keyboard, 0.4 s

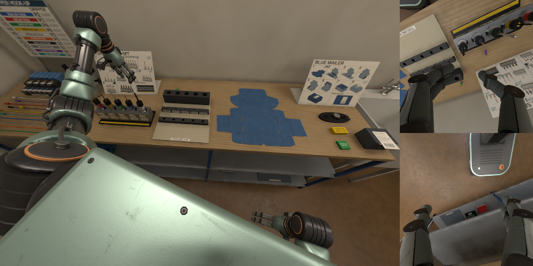R 308 690 -18, 0 100 1, -91 0 42, 126, tips 0 -75 146, 12 74 147, -12 74 147. L -370 408 602, 1 99 17, -87 -7 49, 44, tips 0 31 146, 12 -30 147, -12 -30 147. Base. Head 24 57. Camera 737, 0 84 55, 100 0 0

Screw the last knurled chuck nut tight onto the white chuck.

esc
